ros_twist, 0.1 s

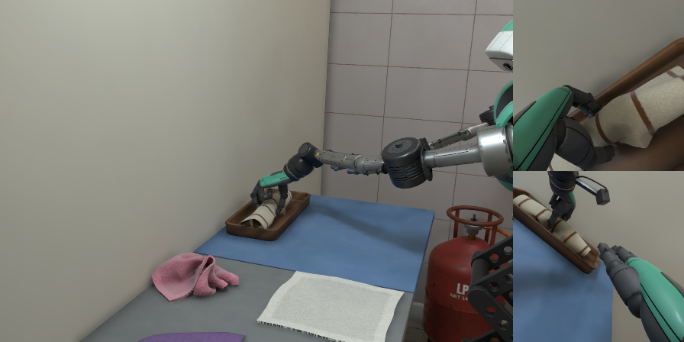R 502 -204 70, 42 5 -91, 90 13 42, 30, tips 55 104 75, 26 143 97, 4 153 102, -18 145 98, -40 123 85. L 733 -4 35, 14 0 -99, -99 -6 -14, 40, tips 15 -16 124, 24 -71 125, 7 -72 126, -10 -43 56, -22 -42 51. Base. Camera 168 1478 584, 36 -89 -26, -92 -38 2

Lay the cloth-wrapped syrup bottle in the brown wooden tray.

right_twist: {linear: {x: 0.000, y: 0.000, z: 0.000}, angular: {x: 0.00, y: 0.00, z: 0.00}}
right_gripper: {position: 0.030}
right_thumb: {thumb_x: 0.000, thumb_y: 0.000, thumb_z: 0.000}
right_index: {index_x: 0.000, index_y: 0.000, index_z: 0.000}
right_middle: {middle_x: 0.000, middle_y: 0.000, middle_z: 0.000}
right_ring: {ring_x: 0.000, ring_y: 0.000, ring_z: 0.000}
right_little: {little_x: 0.000, little_y: 0.000, little_z: 0.000}
left_twist: {linear: {x: -0.038, y: -0.003, z: -0.026}, angular: {x: 0.00, y: 0.00, z: 0.00}}
left_gripper: {position: 0.025}
left_thumb: {thumb_x: 0.000, thumb_y: 0.000, thumb_z: 0.000}
left_index: {index_x: 0.000, index_y: 0.000, index_z: 0.000}
left_middle: {middle_x: 0.000, middle_y: 0.000, middle_z: 0.000}
left_ring: {ring_x: 0.000, ring_y: 0.000, ring_z: 0.000}
left_little: {little_x: 0.000, little_y: 0.000, little_z: 0.000}
cmd_vel: {linear: {x: 0.000, y: 0.000}, angular: {z: 0.00}}
